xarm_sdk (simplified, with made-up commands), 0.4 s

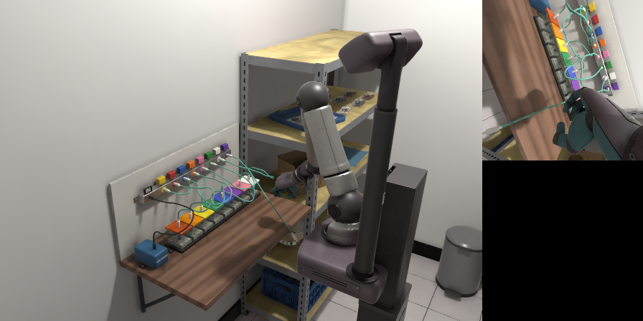R 402 -238 988, 19 -36 -91, 91 41 3, 11, tips 17 29 106, 18 65 107, 6 43 74, -10 41 66, -22 39 59. Base. Camera -328 1153 1854, 51 -76 -41, -83 -56 0
arm.set_servo_cartesian([401.9, -238.0, 988.0, 178.2, 23.8, 113.5])
arm.set_gripper_position(94)
arm.move_thumb(17.4, 28.7, 106.1)
arm.move_index(17.7, 65.3, 107.4)
arm.move_middle(6.4, 43.2, 73.8)
arm.move_ring(-10.2, 40.6, 65.6)
arm.move_little(-21.6, 39.0, 59.5)
base.move(0.0, 0.0, 0.0)

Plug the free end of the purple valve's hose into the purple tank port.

arm.set_servo_cartesian([355.0, -230.0, 937.0, 178.8, 22.1, 143.9])
arm.set_gripper_position(95)
arm.move_thumb(17.4, 28.5, 106.1)
arm.move_index(17.7, 65.4, 107.3)
arm.move_middle(6.3, 43.3, 73.1)
arm.move_ring(-10.4, 40.6, 65.1)
arm.move_little(-21.4, 39.2, 59.5)
